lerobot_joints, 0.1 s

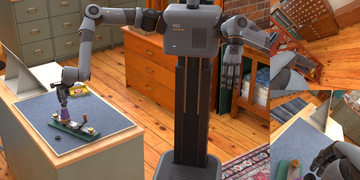R joints 76 90 -111 95 84 -83 158, 440 -594 168, 0 -1 -100, -73 -69 1, 28, tips 17 25 123, 26 69 124, 6 69 124, -13 40 66. L joints 41 65 -19 130 58 -97 54, 557 215 432, 0 1 -100, -100 1 0, 96, tips 17 13 122, 29 -106 123, 6 -107 125, -18 -107 121. Torso joints 722. Base. Camera 1977 252 1094, -85 -26 -45, -27 96 -3
{"right_j1.pos": 76.0, "right_j2.pos": 89.8, "right_j3.pos": -111.1, "right_j4.pos": 94.5, "right_j5.pos": 83.7, "right_j6.pos": -83.3, "right_j7.pos": 157.6, "right_grip.pos": 29, "right_thumb_x.pos": 16.7, "right_thumb_y.pos": 24.7, "right_thumb_z.pos": 123.4, "right_index_x.pos": 25.6, "right_index_y.pos": 69.3, "right_index_z.pos": 124.3, "right_middle_x.pos": 5.6, "right_middle_y.pos": 68.9, "right_middle_z.pos": 124.4, "right_ring_x.pos": -13.1, "right_ring_y.pos": 40.1, "right_ring_z.pos": 66.5, "left_j1.pos": 41.5, "left_j2.pos": 64.7, "left_j3.pos": -18.7, "left_j4.pos": 130.0, "left_j5.pos": 58.0, "left_j6.pos": -97.4, "left_j7.pos": 54.0, "left_grip.pos": 100, "left_thumb_x.pos": 16.9, "left_thumb_y.pos": 12.7, "left_thumb_z.pos": 121.9, "left_index_x.pos": 29.1, "left_index_y.pos": -106.0, "left_index_z.pos": 123.5, "left_middle_x.pos": 5.6, "left_middle_y.pos": -106.9, "left_middle_z.pos": 124.6, "left_ring_x.pos": -18.0, "left_ring_y.pos": -107.0, "left_ring_z.pos": 121.0, "t1.pos": 722.2, "forward.pos": 0.0, "left.pos": 0.0, "turn_left.pos": 0.0}

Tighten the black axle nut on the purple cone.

{"right_j1.pos": 68.8, "right_j2.pos": 90.4, "right_j3.pos": -102.2, "right_j4.pos": 94.5, "right_j5.pos": 81.7, "right_j6.pos": -85.4, "right_j7.pos": 157.4, "right_grip.pos": 30, "right_thumb_x.pos": 16.7, "right_thumb_y.pos": 24.5, "right_thumb_z.pos": 123.5, "right_index_x.pos": 25.8, "right_index_y.pos": 69.5, "right_index_z.pos": 124.3, "right_middle_x.pos": 5.6, "right_middle_y.pos": 69.0, "right_middle_z.pos": 124.3, "right_ring_x.pos": -13.3, "right_ring_y.pos": 40.5, "right_ring_z.pos": 66.3, "left_j1.pos": 41.3, "left_j2.pos": 64.7, "left_j3.pos": -18.8, "left_j4.pos": 130.1, "left_j5.pos": 57.8, "left_j6.pos": -97.3, "left_j7.pos": 54.1, "left_grip.pos": 100, "left_thumb_x.pos": 16.9, "left_thumb_y.pos": 12.7, "left_thumb_z.pos": 122.0, "left_index_x.pos": 29.1, "left_index_y.pos": -106.0, "left_index_z.pos": 123.5, "left_middle_x.pos": 5.6, "left_middle_y.pos": -106.9, "left_middle_z.pos": 124.6, "left_ring_x.pos": -18.0, "left_ring_y.pos": -107.0, "left_ring_z.pos": 121.0, "t1.pos": 723.5, "forward.pos": 0.0, "left.pos": 0.0, "turn_left.pos": 0.0}
